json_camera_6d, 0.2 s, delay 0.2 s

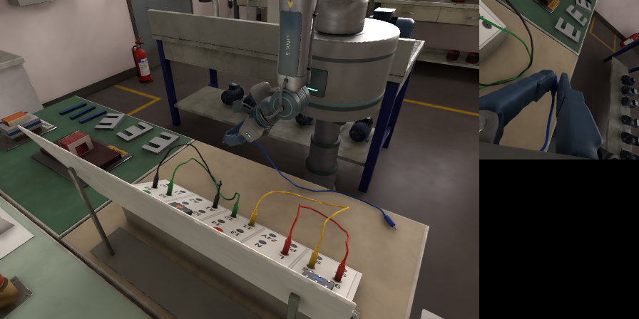R -27 -70 902, -59 29 75, 40 -71 58, 10. Camera 1418, -4 -80 -60
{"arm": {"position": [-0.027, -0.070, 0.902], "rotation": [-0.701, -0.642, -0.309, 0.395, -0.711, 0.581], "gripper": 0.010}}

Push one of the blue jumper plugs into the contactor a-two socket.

{"arm": {"position": [-0.039, -0.065, 0.875], "rotation": [-0.837, -0.482, -0.260, 0.182, -0.692, 0.698], "gripper": 0.000}}
